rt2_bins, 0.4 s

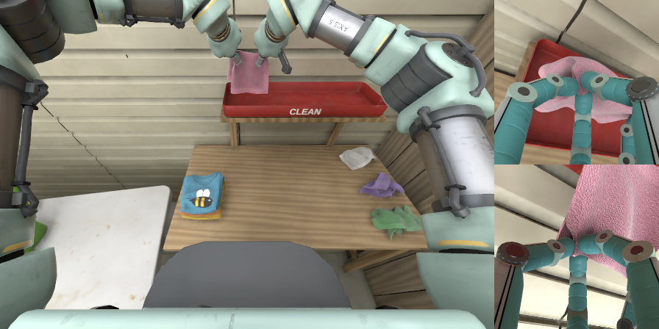R 745 -55 537, 82 11 -55, -9 99 6, 5, tips 0 -10 143, 11 4 142, -7 6 143. L 746 49 537, 82 -13 -56, 43 -50 75, 5, tips 0 13 144, 3 -5 142, -13 1 142. Base. Head 0 48. Camera 107 0 701, 66 0 -75, 0 -100 0

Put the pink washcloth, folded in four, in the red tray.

0 164 128 116 128 118 128 205 128 128 128 128 128 128 129 127 128 164 128 116 128 118 128 205 128 128 128 128 128 128 128 128 128 128 128 128 128 128
